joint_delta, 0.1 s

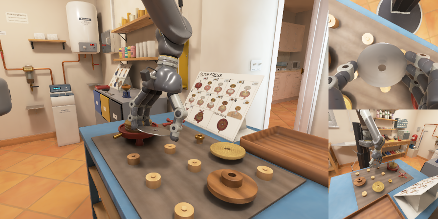R joints 58 40 33 107 -47 66 -116, 440 -254 137, -25 7 -97, 2 100 7, 108, tips 0 -69 176, 30 55 178, 0 62 178, -30 57 178. Torso joints 875. Base. Camera 21 -589 324, 79 57 -24, 58 -81 -1

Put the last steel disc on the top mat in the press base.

R479465528518527486538485t500507501i500497500m500494500r500497500 B500500500
